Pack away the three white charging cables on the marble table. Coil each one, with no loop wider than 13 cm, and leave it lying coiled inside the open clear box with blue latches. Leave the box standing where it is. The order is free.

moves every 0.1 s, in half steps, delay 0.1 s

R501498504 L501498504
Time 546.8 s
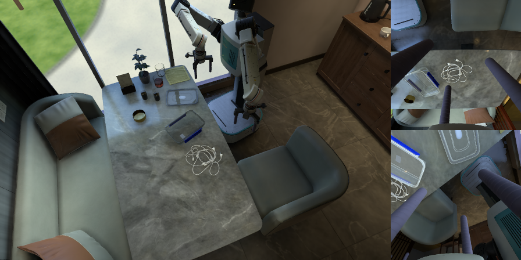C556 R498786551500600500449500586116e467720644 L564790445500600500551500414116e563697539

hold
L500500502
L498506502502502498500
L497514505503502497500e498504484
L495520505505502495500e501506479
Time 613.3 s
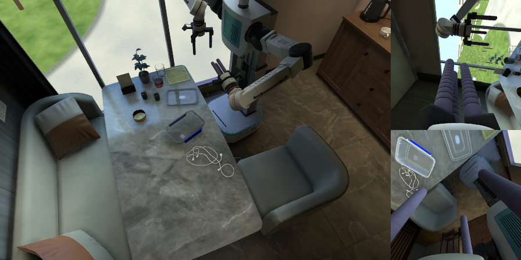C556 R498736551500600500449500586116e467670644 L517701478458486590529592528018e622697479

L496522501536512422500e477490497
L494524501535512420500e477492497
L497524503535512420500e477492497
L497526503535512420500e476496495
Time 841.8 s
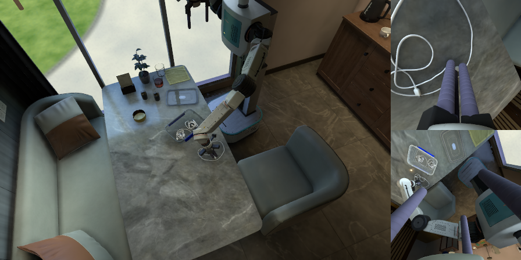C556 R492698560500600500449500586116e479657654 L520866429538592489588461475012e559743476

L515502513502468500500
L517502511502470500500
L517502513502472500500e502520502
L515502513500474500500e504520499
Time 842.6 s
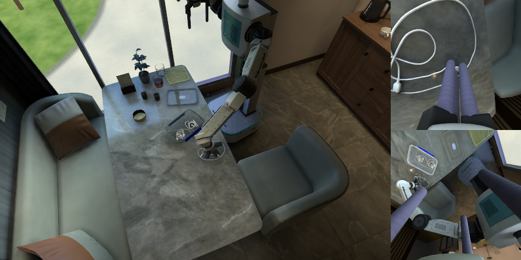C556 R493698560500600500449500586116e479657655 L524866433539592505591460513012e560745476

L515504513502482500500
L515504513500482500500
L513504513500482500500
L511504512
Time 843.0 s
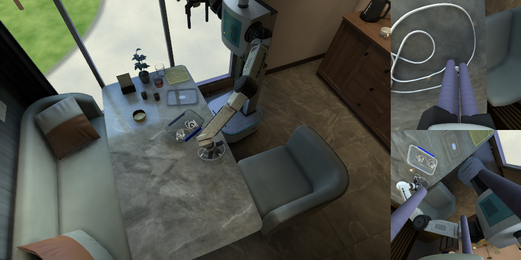C556 R492698560500600500449500586116e479657655 L526866435538592510588461526012e562745476

hold
L506504507502500500500
hold
hold
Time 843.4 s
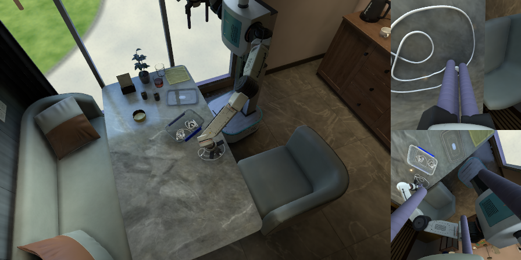C556 R493698560500600500449500586116e479657655 L527866435537592512587461530012e563744475

L510504510502486500500
L516502515502472500500
L518504516502466500500
L520504518500464500500
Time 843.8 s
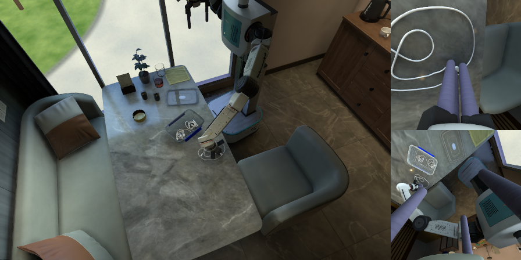C556 R492698560500600500449500586116e479657655 L528866436536592516583461539012e564744475

L520504518500462500500e521510493
L520504518502464500500
L525504519502470500500
L528504522502474500500
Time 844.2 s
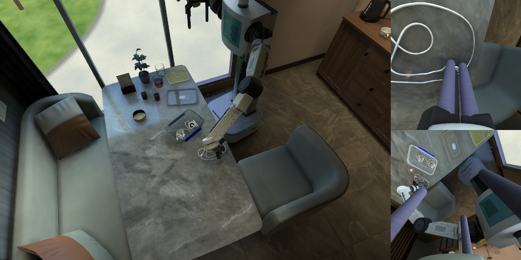C556 R493698560500600500449500586116e479657655 L530866439530592525569461561012e569744473

L530506522502476500500
L530508524502478500500
L532508522502482500500
L534508521502488498500
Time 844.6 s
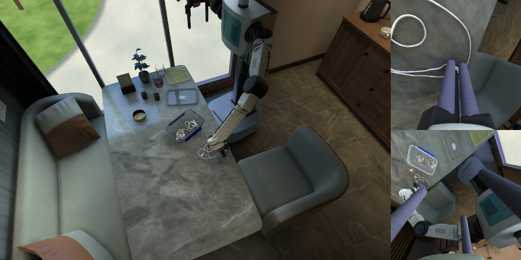C556 R492698560500600500449500586116e479657655 L535865442524592530557461573011e575741471

L534508523502494498500
L534508523
L534508521e524504497
L531508520502500500500
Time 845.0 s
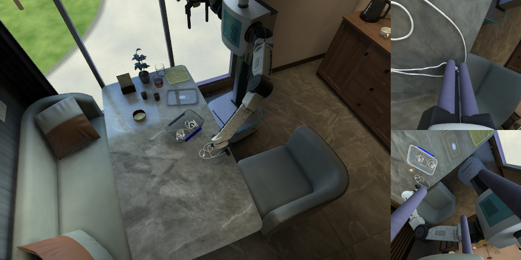C556 R492698560500600500449500586116e479657655 L539865445522592532552461576011e580738470

L524508517
hold
hold
hold
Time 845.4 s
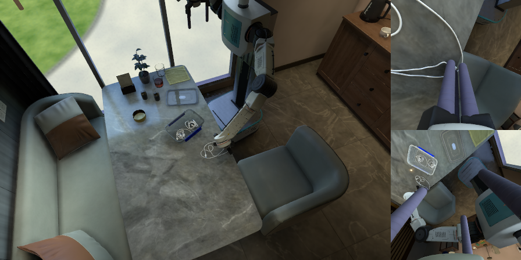C556 R493698560500600500449500586116e479657655 L543865447522592532552461576011e584737469

hold
hold
hold
hold
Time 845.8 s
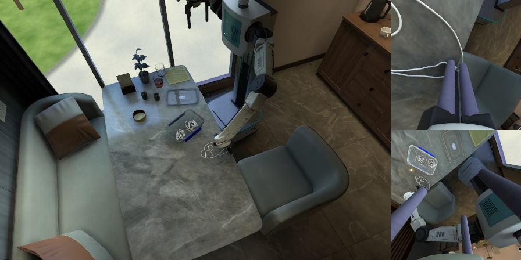C556 R492698560500600500449500586116e479657655 L543865447522592532552461576011e584737469

hold
hold
hold
hold
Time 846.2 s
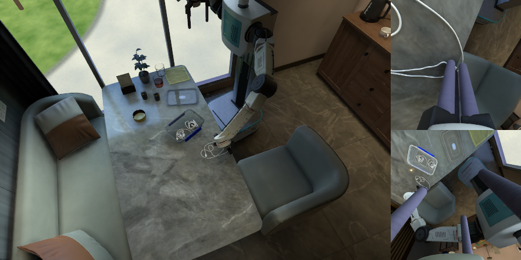C556 R493698560500600500449500586116e479657655 L543865447522592532552461576011e584737469

hold
hold
hold
hold
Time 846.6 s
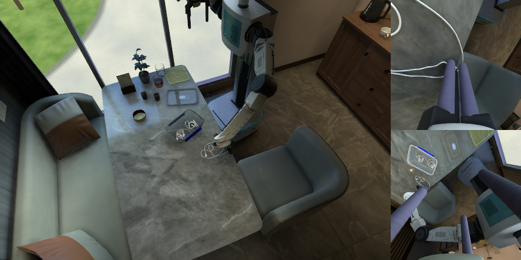C556 R493698560500600500449500586116e479657655 L543865447522592532552461576011e584737469

L512506509
L521506512
L526508515
L525508513502500502500
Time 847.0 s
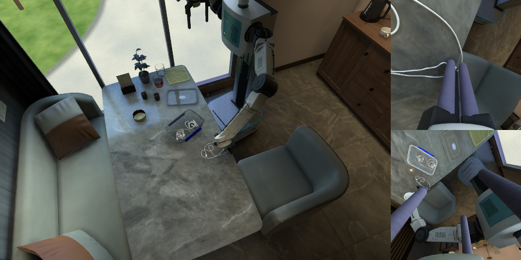C556 R492698560500600500449500586116e479657655 L544865447522592532552461576011e586736469

L519506510509498510500
L505498503513494522500
L498492498515494529500
L496490499515494531500
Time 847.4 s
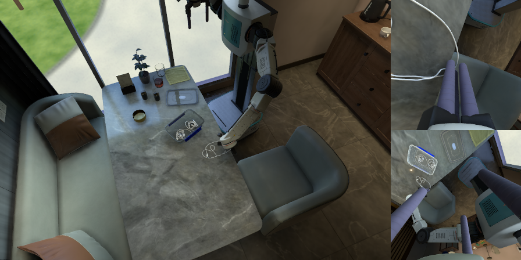C556 R493698559500600500449500586116e479657654 L548866449514591538553460575011e592737469

L496490501518492533500
L498490500518492533500
L500492500517492531500
L502494498516494527500
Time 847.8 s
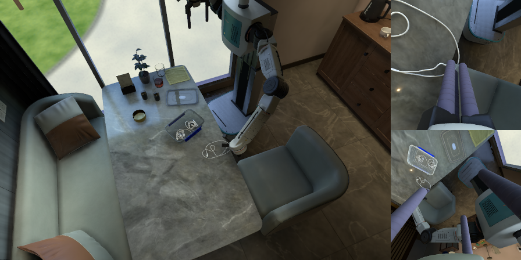C556 R493698560500600500449500586116e479657655 L547865448490586550558464573011e601741469

L511502495510496516500
L519510494504498507500
L526510490
L528504488
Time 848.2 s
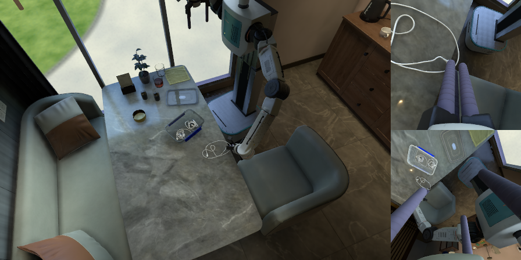C556 R493698559500600500449500586116e479657655 L549866446477579556560466572011e603746470

L523492493
L514482499
L505474503
L501472506
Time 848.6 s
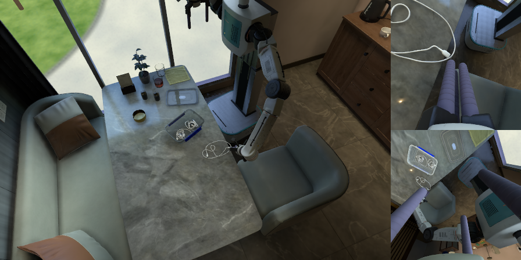C556 R493698559500600500449500586116e479657655 L554865444477579556560467572011e605746470

L499480506
hold
L500496502
hold
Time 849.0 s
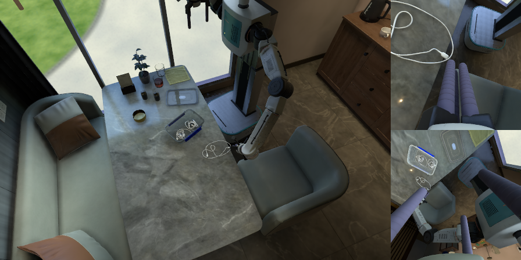C556 R493698560500600500449500586116e479657655 L554862445477580556560467572011e608743470

L501498504498502500517
L501498504495508503500
L499496504487516507500e510500500
L497498505476532514500
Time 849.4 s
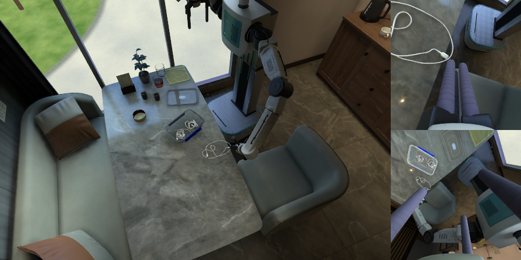C556 R493698559500600500449500586116e479657655 L554862445478580555563468571018e608743470

L497500507468550520500
L497500507460564523500
L497498507456572522500
L495498507457576518500
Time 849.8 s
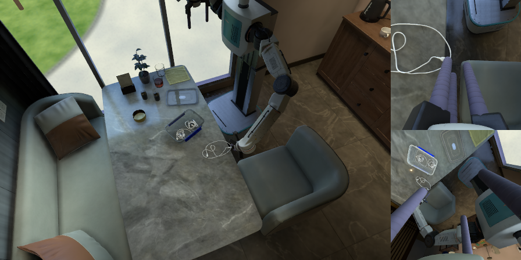C556 R493698560500600500449500586116e479657655 L553862445483589543587493548028e615739471

L493498506460578513500
L495498505461582507500e515498505
L497498505460588503500
L497498505466592502500
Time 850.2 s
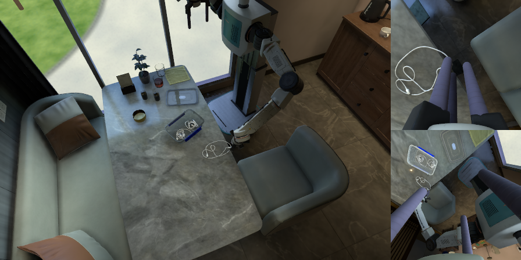C556 R493698560500600500449500586116e479657655 L552862446493598520599510489028e622737472

L497498505473592498500
L497498503481592498500
L499498504489590498500
L501498504494586499500
